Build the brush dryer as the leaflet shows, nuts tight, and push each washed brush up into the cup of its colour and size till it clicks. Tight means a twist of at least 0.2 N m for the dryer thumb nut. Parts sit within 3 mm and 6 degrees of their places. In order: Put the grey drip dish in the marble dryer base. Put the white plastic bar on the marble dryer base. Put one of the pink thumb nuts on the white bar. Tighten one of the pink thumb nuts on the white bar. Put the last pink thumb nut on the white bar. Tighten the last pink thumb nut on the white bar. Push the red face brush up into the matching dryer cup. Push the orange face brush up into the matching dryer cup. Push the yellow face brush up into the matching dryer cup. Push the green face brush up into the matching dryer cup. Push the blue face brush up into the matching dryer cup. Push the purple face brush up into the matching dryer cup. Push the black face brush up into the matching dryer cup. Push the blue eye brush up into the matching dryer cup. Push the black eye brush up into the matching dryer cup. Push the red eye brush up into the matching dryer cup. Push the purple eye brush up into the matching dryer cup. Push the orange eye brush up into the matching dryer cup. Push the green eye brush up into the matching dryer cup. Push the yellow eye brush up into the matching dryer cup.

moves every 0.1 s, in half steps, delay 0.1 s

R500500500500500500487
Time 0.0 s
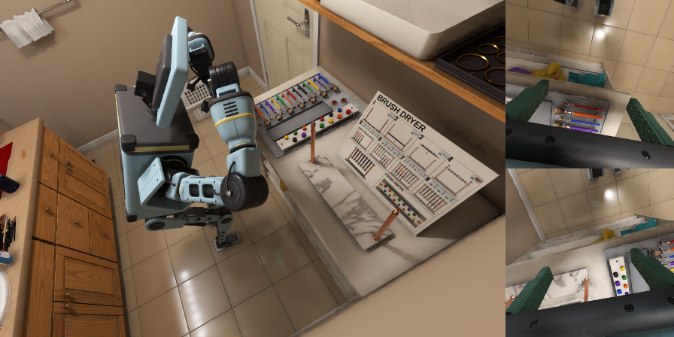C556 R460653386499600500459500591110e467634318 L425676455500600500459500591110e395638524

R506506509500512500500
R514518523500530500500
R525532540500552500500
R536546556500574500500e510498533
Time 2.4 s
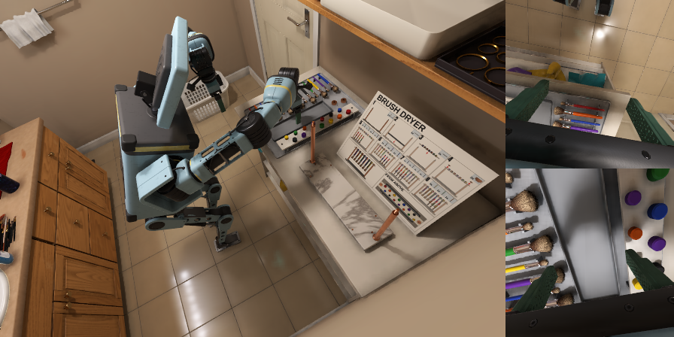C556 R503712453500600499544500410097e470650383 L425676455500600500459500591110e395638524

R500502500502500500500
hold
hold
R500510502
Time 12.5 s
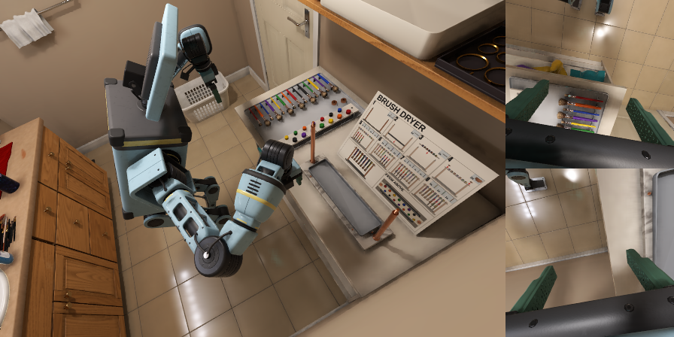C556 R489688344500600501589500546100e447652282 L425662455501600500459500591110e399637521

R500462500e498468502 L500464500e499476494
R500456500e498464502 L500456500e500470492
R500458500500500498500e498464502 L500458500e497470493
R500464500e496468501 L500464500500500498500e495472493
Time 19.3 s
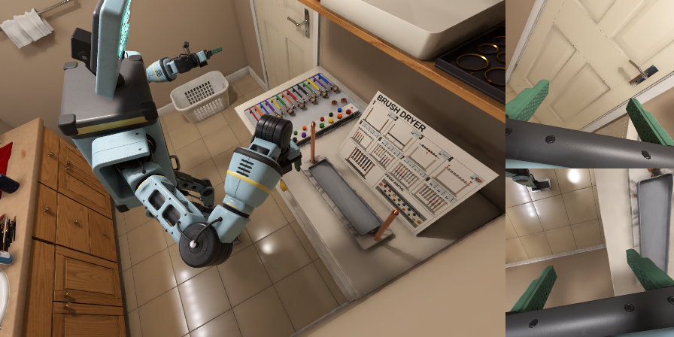C556 R489665344499600500589501546100e446632285 L410679566568523570571455446110e296670519

R489518535522494511500
R486524550532492514500
R484528560539490518500
R479528577549490522500
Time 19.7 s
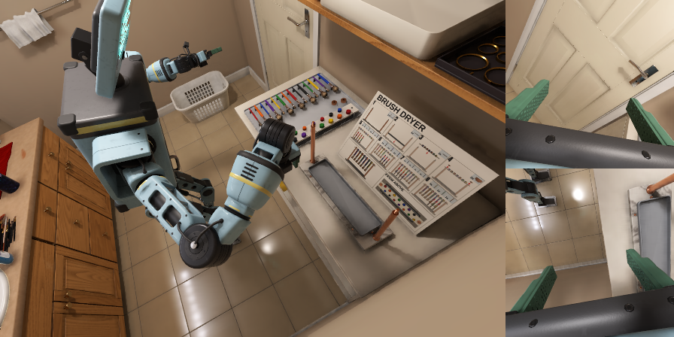C556 R488669351492599514587500549100e445634285 L410679566568523570571455446110e296670519

R476526593556490525500
R470524612568492530500e502530509
R467524626579494532500e504542513
R461522635587500535500
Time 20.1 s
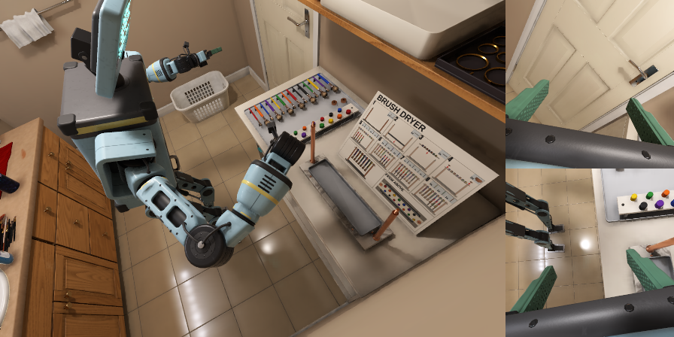C556 R482674371473581551584494554100e446639286 L410679566568523570571455446110e296670519

R453524635590504540500
R444524628592510541500
R435528612590516542500
R427526590582520541500
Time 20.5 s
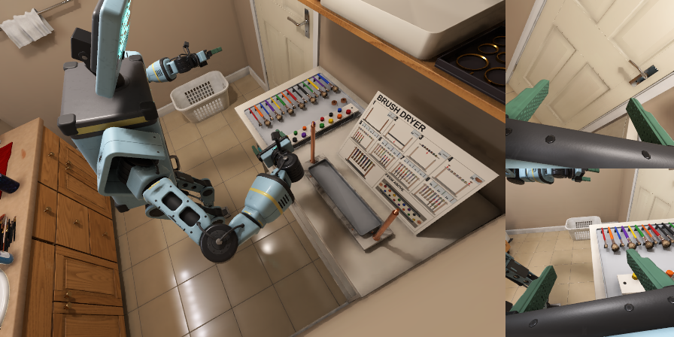C556 R473679399460524589589485544100e445658292 L410679566568523570571455446110e296670519

R421524570576522537500
R421516550569526532500
R424512536560528526500
R434504524549528520500
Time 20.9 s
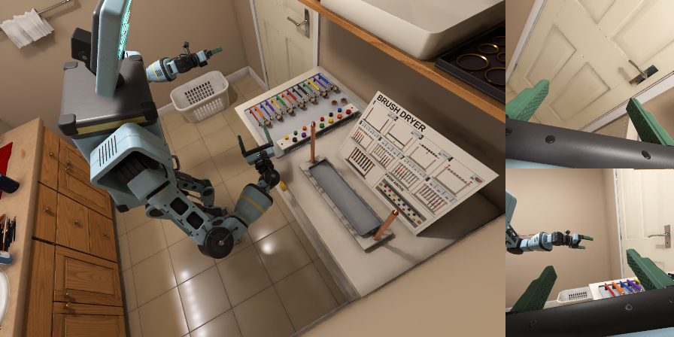C556 R458684415477463590597491521100e428688303 L410679566568523570571455446110e296670519

R444498513540526514500
R454496507533524511500e411544538 L500500500
R462494505525520509500
R477494502515512505500
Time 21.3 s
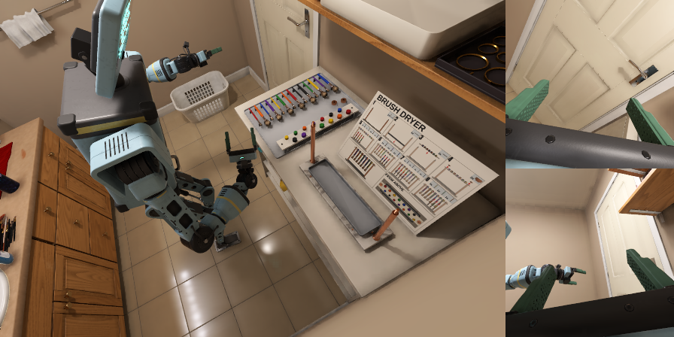C556 R445684419500435576600498499100e405704313 L410679566568523570571455446110e296670519

R490498500
hold
R500502500500500500500
hold
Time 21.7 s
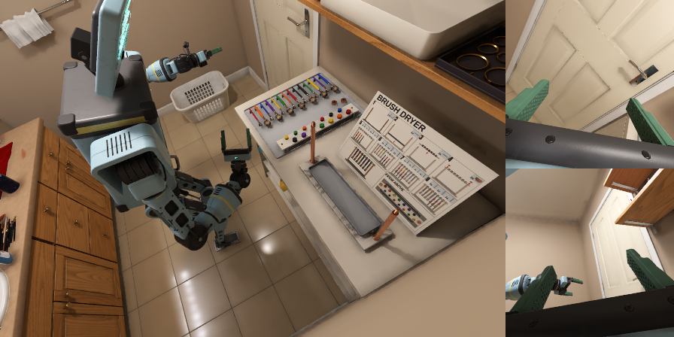C556 R442683419505430572600501493100e399706316 L410679566568523570571455446110e295670519

B501498498
B504495495
B508491490
R504500499 B512486485
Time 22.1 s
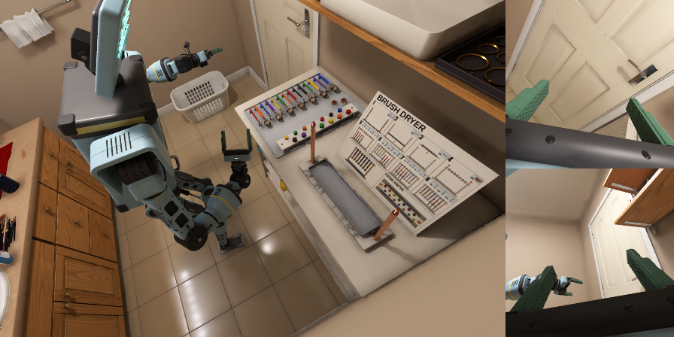C556 R443683418506430572600501492100e399706315 L411679565568523569570455445110e297670519

B516482480
B519478477
B522474473
B524471470
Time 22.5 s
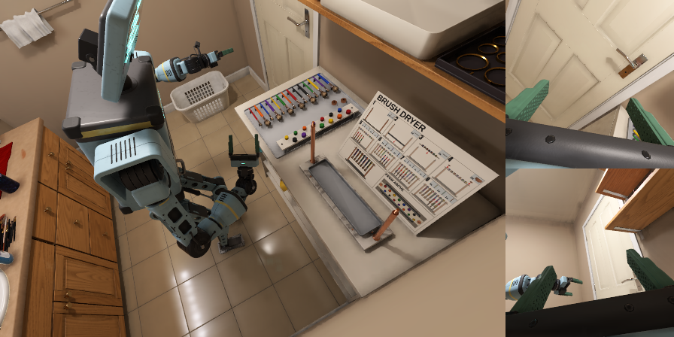C556 R453683409510430571599501487100e404706309 L430679557572523565567455442110e313670517

B527469466
B529466464
B530464462
B531462460
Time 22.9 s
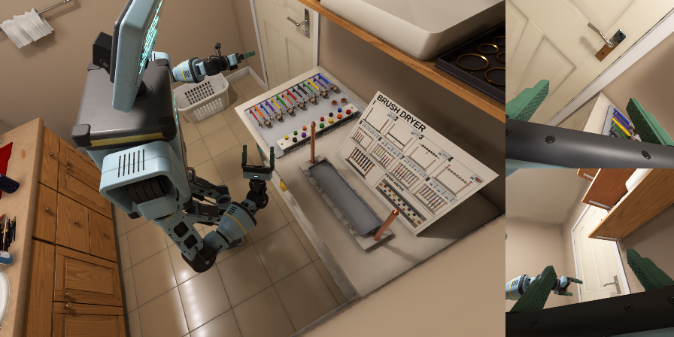C556 R470683391517430570597501477100e410706296 L461679541578523558561455435110e341670513

B532461459
B532461459
B532461459
B532461458
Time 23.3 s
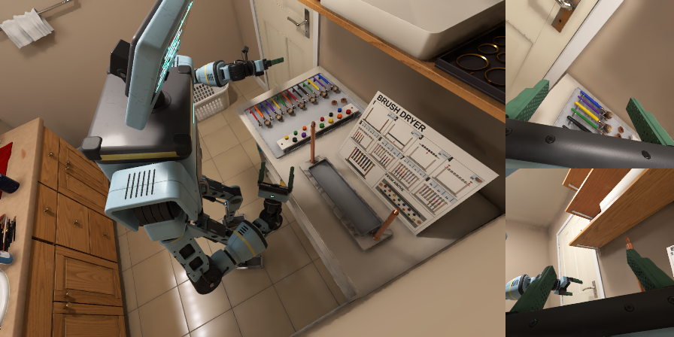C556 R487683366525430567594501465100e417706279 L497679516585523548553455428110e374670503

B531462460
B530463461
B529465464
B527468466
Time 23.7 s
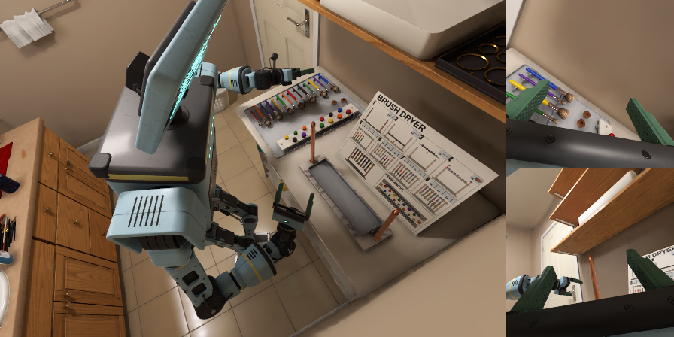C556 R501683340533430564589501454100e421706262 L529679487590523537544455422110e406670490

B524471469
B522474472
B519478476
B516482480
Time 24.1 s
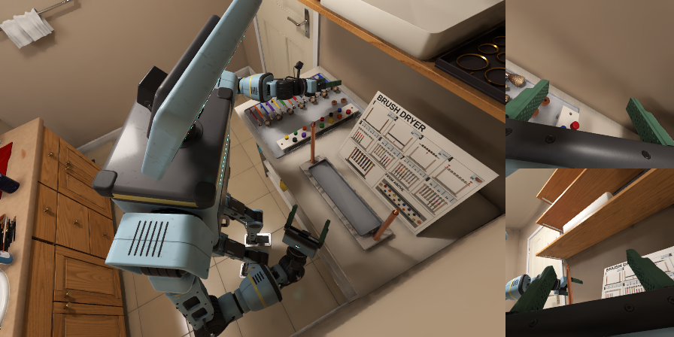C556 R510684318539430560584501446100e422706249 L552679462593523529536455418110e429670477

B512486484
B509490489
B505494493
hold
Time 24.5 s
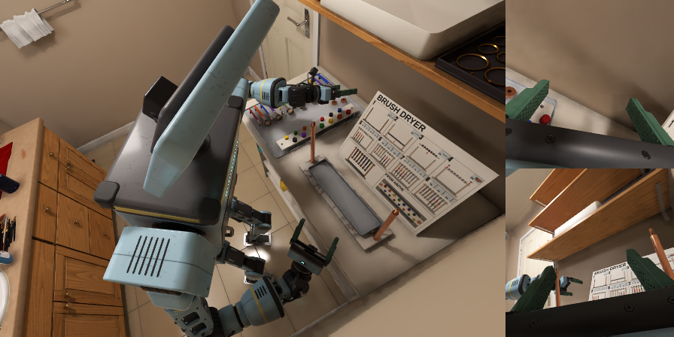C556 R514684307542430558581501442100e423706242 L563679449594523524532455417110e441670469

hold
hold
hold
hold
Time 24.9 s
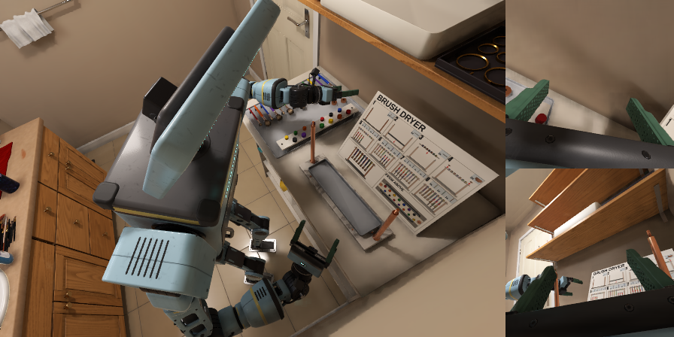C556 R514683306542430558581501441100e423706241 L563679448595523523532455417110e442670468

E504501
E522503
E552507
E586512
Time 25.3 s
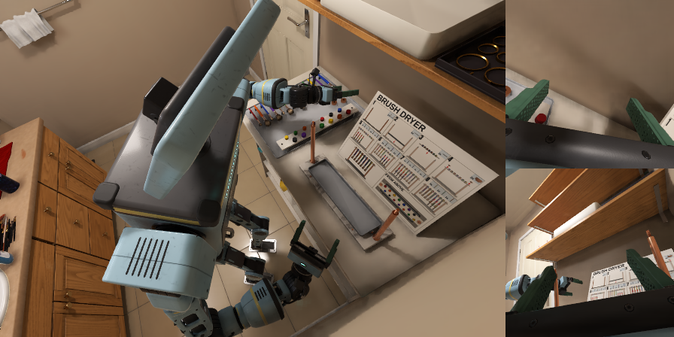C556 R514683306542430558581501441100e423706241 L564679448595523523531455417110e442670468

E614515
E629518
E630518
E616516
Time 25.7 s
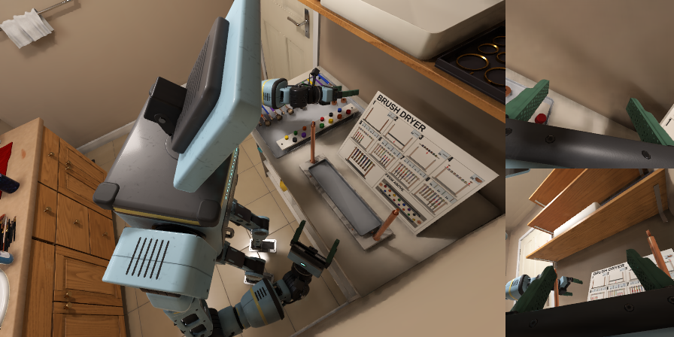C556 R514683306543430558581501441100e423706241 L564679448595523523531455417110e442670468

E588512
E553507
hold
hold
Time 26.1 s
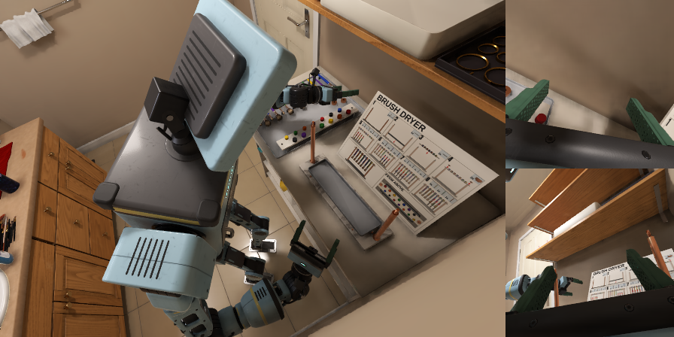C556 R514683306542430558581501441100e423706241 L564679448595523523531455417110e442670468

hold
hold
hold
hold
R497486501496492495500 L497510489485496510462
